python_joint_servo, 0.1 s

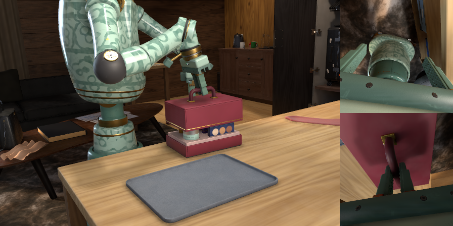R joints 9 49 -15 133 88 -118 -124, 365 -279 196, 25 11 -96, -43 90 -1, 13. L joints 58 18 -86 105 90 -112 121, 347 23 114, 0 0 -100, 0 -100 0, 110. Torso joints 371. Base. Camera 261 -1379 394, -1 97 -24, 100 0 -5
right.servo_j([0.164, 0.862, -0.257, 2.329, 1.536, -2.062, -2.156])
right.gripper.move(0.013)
left.servo_j([1.009, 0.308, -1.493, 1.825, 1.570, -1.950, 2.118])
left.gripper.move(0.110)
torso.move(0.371)
base.move(0.000, 0.000, 0.000)

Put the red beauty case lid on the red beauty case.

right.servo_j([0.094, 0.798, -0.236, 2.287, 1.429, -2.015, -2.251])
right.gripper.move(0.000)
left.servo_j([1.010, 0.308, -1.494, 1.827, 1.571, -1.952, 2.121])
